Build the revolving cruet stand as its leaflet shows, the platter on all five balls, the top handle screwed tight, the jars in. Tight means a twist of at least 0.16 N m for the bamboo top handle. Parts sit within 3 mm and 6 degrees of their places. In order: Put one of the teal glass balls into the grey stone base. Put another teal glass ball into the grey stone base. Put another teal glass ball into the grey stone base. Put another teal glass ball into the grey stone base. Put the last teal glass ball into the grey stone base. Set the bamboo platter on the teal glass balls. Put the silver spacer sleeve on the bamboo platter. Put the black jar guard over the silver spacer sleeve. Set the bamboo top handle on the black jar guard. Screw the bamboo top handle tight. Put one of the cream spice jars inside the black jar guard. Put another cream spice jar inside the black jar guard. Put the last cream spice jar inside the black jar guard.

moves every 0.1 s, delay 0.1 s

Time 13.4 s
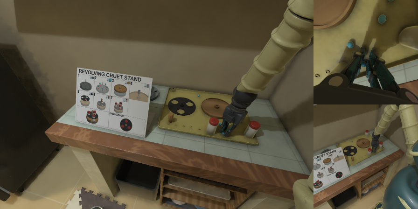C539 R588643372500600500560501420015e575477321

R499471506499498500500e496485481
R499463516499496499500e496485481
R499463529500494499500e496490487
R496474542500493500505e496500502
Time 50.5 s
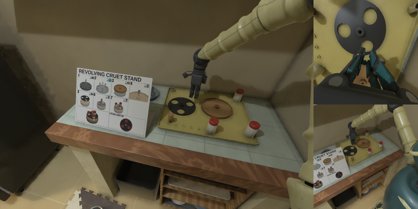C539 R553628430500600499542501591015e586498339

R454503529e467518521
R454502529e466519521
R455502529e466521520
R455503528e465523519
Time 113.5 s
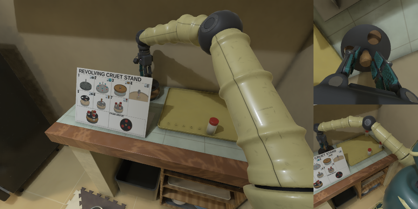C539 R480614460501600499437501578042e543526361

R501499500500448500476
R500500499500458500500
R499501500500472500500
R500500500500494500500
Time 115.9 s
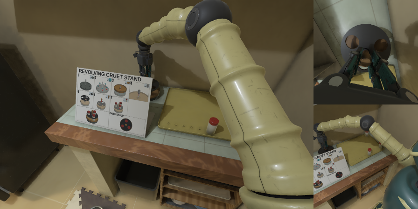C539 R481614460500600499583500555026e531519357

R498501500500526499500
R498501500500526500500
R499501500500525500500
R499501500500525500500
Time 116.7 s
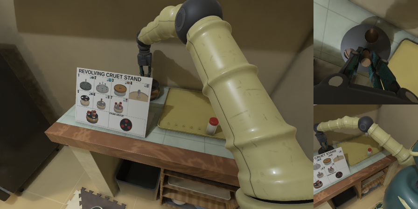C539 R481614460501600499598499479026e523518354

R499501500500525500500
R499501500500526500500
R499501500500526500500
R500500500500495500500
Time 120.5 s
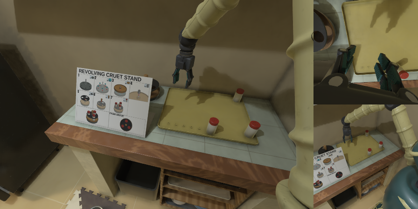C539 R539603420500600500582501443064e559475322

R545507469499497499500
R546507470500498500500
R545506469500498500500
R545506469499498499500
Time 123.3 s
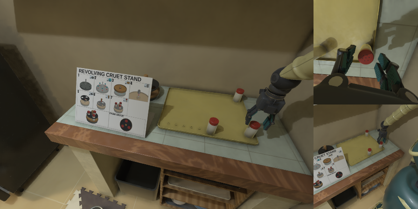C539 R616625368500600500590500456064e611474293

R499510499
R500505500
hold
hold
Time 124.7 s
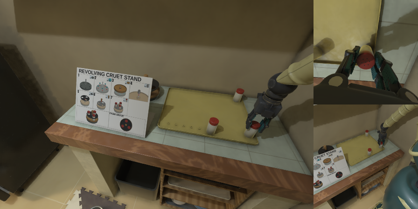C539 R616628367499600500590500456042e611475295

R479474520500499499500
R468479531500498499500
R463484538500497500500e482501518
R462487537500497501500e485504520
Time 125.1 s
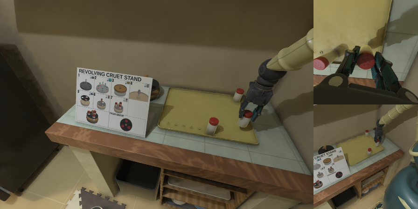C539 R606618378501600500591499458042e604471296

R462487537500497501500e482504521
R461486536500497500500e481504521
R460487536501497500500
R460487536501497501500
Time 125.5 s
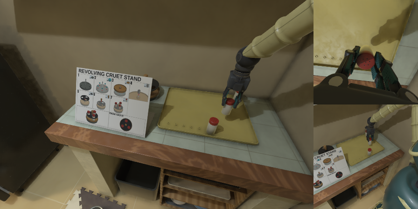C539 R589612395501600499593499462042e596473306

R461487535501497501500
R460487536501498500500
R459487535500498500500
R458486534500497500500
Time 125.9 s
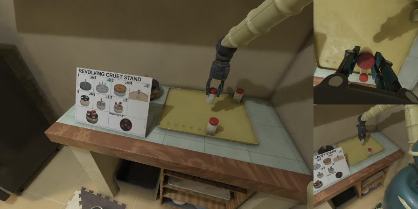C539 R571607411500600499594499466042e585475315

R459487533501497500500e479510520
R459487533501497501500e480511520
R459487533501497501500e477512520
R458487533500497500500e474513520
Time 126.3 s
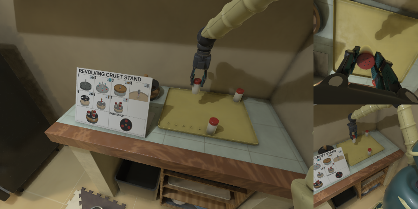C539 R553601426500600499596500470042e574480325

R457487532500497500500e473514520
R457487531501497500500e473515520
R458487530501497500500
R457487530
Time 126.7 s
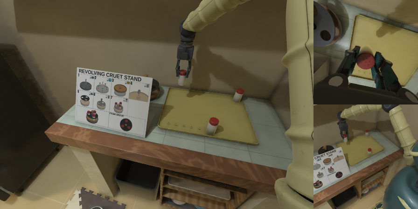C539 R534596441501600499597499475042e562486334

R455487531501498501500
R456488530500497500500
R456488529500497500500
R456488529501497500500
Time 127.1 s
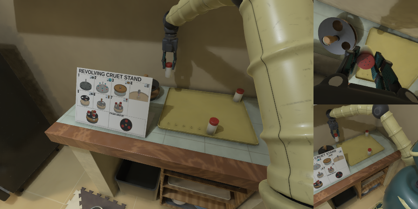C539 R514590455501600498598499479042e548496343

R455487529501497500500
R456488528501497500500
R460493525501497500500
R464496523
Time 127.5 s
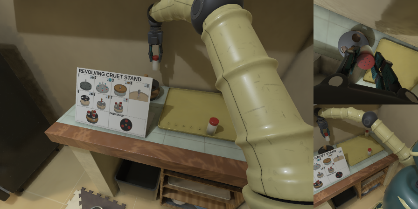C539 R495585467501600499599499483042e533512353

R471507518501498500500
R482529511500497500500
R492542505
R498541502501498501500
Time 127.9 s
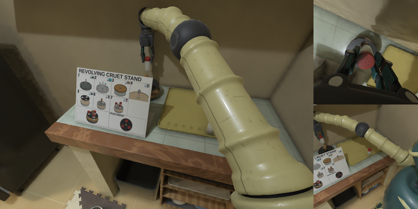C539 R484593474501600499599499487042e523531360

R500531500
R500522499500499500500
R500515500
R500508500
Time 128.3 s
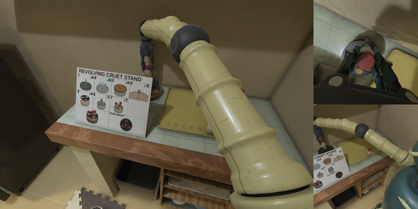C539 R483607474501600499599499489042e523535362

hold
hold
hold
hold
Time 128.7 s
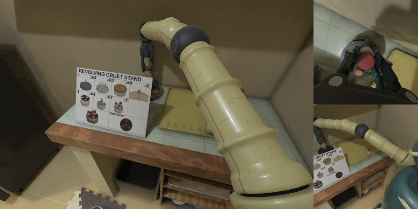C539 R483607474501600499599499489042e523535362

hold
R501499499
hold
hold
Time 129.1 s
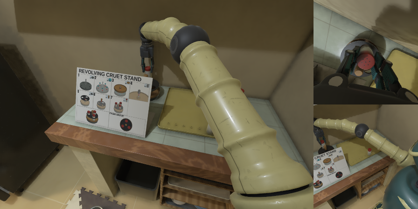C539 R484607474501600499599499489042e523535362

R500500500
hold
hold
R499502499
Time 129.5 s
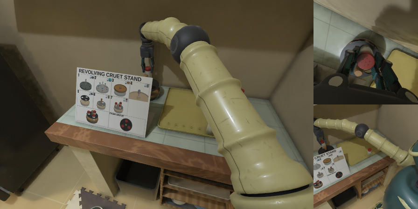C539 R484607474501600499599499489042e523535362

R498506498
R498509498
R499509499
R500510499
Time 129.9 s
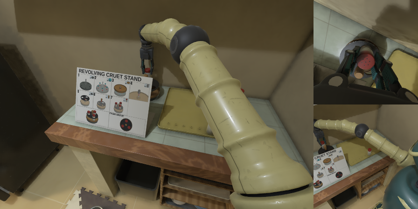C539 R483610473501600499599499489042e523535362

R500512500
R500515500
R500517500
R500515499
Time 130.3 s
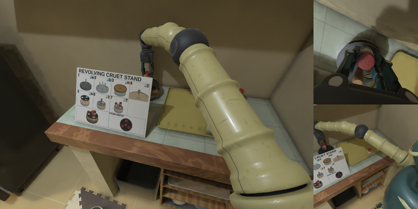C539 R483618473501600499599499489042e523537362

R500510499
R500505500
hold
hold
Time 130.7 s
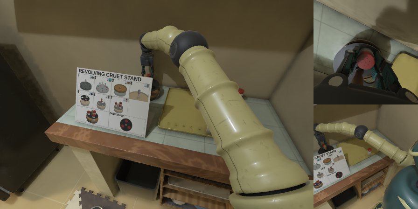C539 R483621474500600499599499489042e523539363

hold
R500500499500499500515
R500500499500499500513
hold
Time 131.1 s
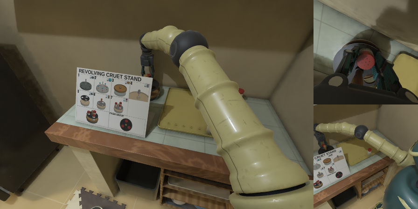C539 R483621473500600499599499490055e523538363

hold
R499492500
R500475500
R502458499500500500507e506484494
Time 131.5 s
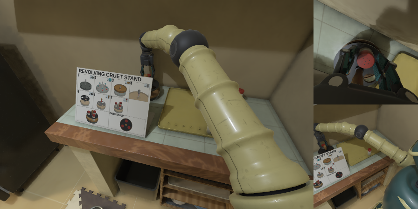C539 R483616473501600499599499490055e523536362

R505449497501499500500
R512448495500497500500
R521453492500497500500
R531462488500497500500
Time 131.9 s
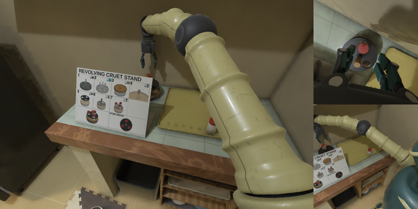C539 R487597472501600500600499493064e526528360

R540474481499497500500
R544488476499497500500
R544502472500497500500
R542509468500498500500
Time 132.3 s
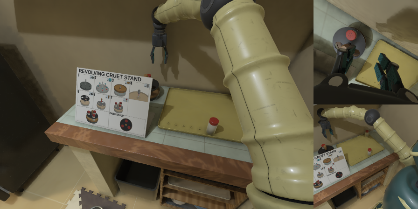C539 R505588463500600500600500497064e538509352

R539511465499497500500
R537512463499497500500e535471478
R535513461500497500500e534473477
R532512459500497500500e530475475
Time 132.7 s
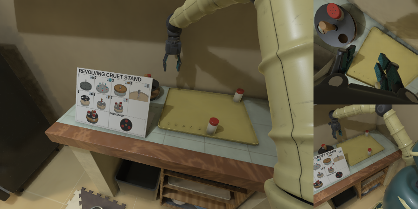C539 R522594447500600500600500501064e554493341

R530512457499497500500e527477475
R528512456499498500500e525479475
R527513456499498499500e524481475
R526512455499497499500
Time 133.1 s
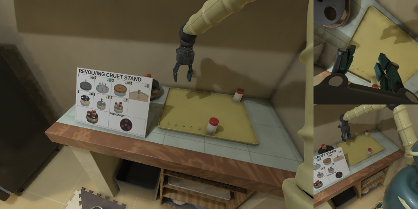C539 R536600428500600500600500505064e567482330

R526512454499497500500
R525512454499497500500
R525512455500497500500
R526513455500497499500
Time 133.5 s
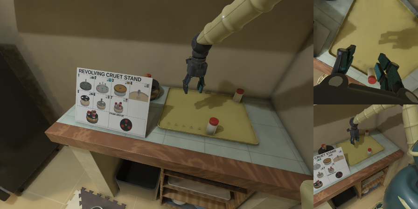C539 R549606405499600501599500510064e580473315

R527513454499497499500e521490475
R527512455499498500500
R527512458499498500500
R525513463499497500500
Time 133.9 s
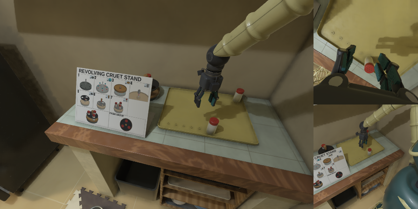C539 R561612385499600500599501514064e589469304

R521513470
R517513478500499499500
R512513486500499499500
R506510493
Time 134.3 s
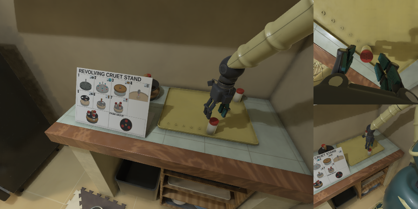C539 R569618374500600501599500517064e593468300

R502505498
hold
hold
hold
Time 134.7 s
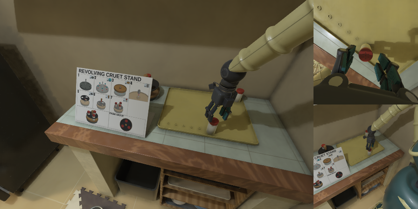C539 R569619374500600500599500517064e593469300

hold
R500507500
R500515499
R500518500e501508514
R499516500
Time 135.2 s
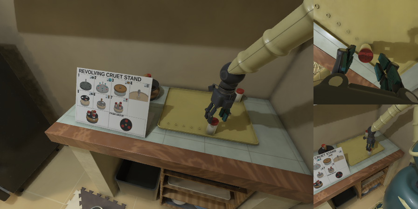C539 R570623374500600500599500517064e593471304

R500513499
R500510500
R499505500
hold
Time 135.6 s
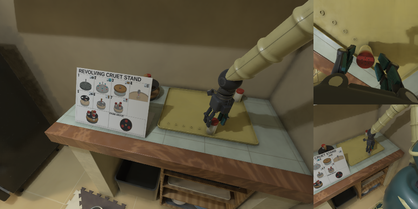C539 R570628374500600500599500517064e592472308

hold
R500500499500500500468
hold
R499500500
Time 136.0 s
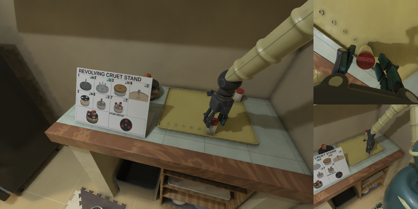C539 R570629374500600500599500517052e592473308

hold
hold
hold
hold
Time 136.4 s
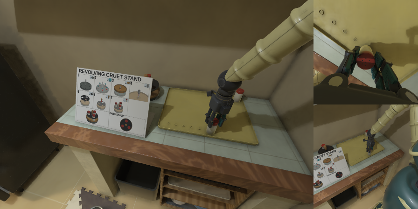C539 R569629374500600500599500517042e592473308

hold
R493490507500499500500
R484482516500498500500
R473481525499498500500
R464484533500497500500
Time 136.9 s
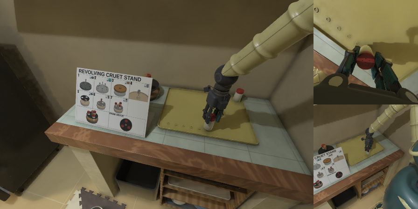C539 R565624379500600500598500519042e590472308

R461486538500496500500
R461487537500496500500
R462486537501496500500e484510521
R462486537501496501500e484511521
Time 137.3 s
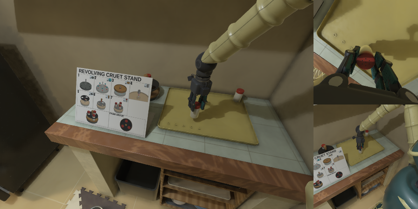C539 R546617397501600499597499525042e580476318

R462487537500496501500e481512521
R461487538500496500500e478513521
R461487538501496500500e477514521
R462487537501496500500
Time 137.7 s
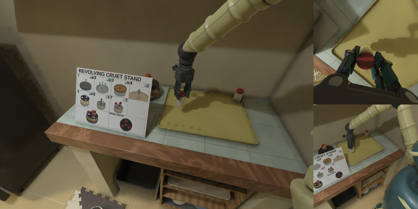C539 R531612412501600499595500531042e573480325

R462487537501496501500
R461487537500496501500
R462488537500497500500
R462488537501497500500
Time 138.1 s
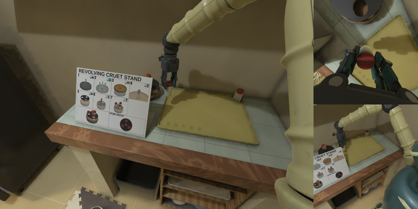C539 R511606431501600498593500537042e558489337

R462489536501496500500
R464491535501496500500
R469497530501497500500
R476504524501498500500e483524517
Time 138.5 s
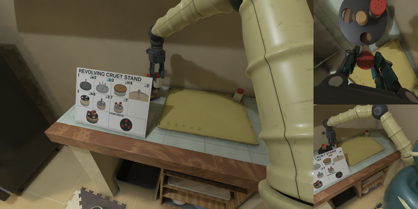C539 R496603446501600498591500542042e546500346

R484510516501498501500
R493512508
R498508502
R499501500
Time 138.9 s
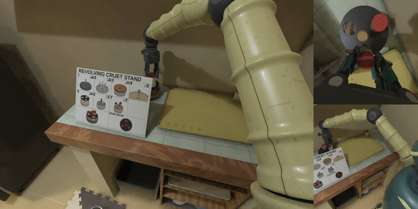C539 R491607451500600499590500544042e543506351

hold
hold
R501504499
R502507499501500499500
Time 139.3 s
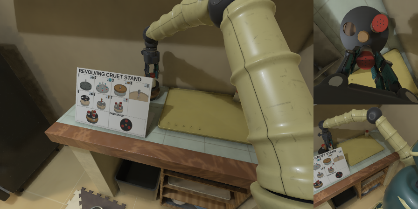C539 R491608451500600499590500544042e543507351

R502509499
R500509499
R500511499
R500514500
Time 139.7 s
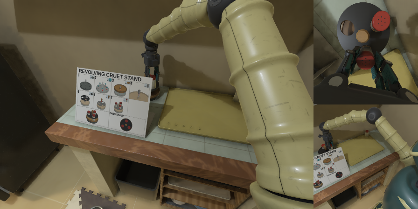C539 R491612450501600500590499544042e542507351

R500516500
R500517500
R500514500
R500509499
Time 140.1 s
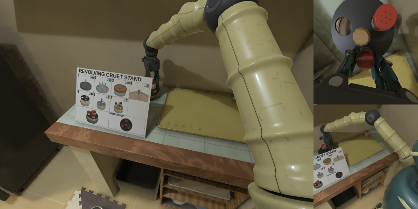C539 R492619450501600500590499544042e542510353

R500504499
hold
R500500500
hold
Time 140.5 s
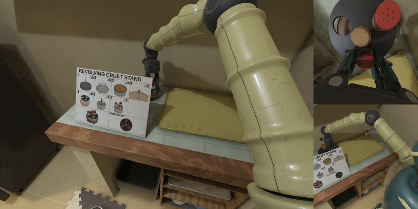C539 R492621450501600500590499544042e542511354

hold
R500500500500500500514
R500500500500500500513
hold
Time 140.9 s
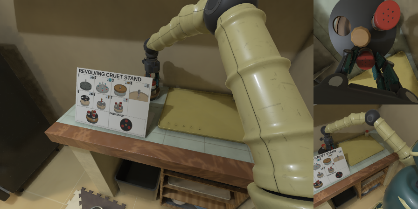C539 R492621451501600500590499544055e542511354

hold
R499497499
R500482499
R504468499500499500509
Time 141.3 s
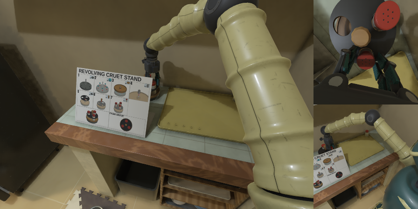C539 R492618450501600500590499544055e542510353

R521467498500497500500
R539478497500495500500
R550491497500494500500e540489493
R553500496499494500500e542494495
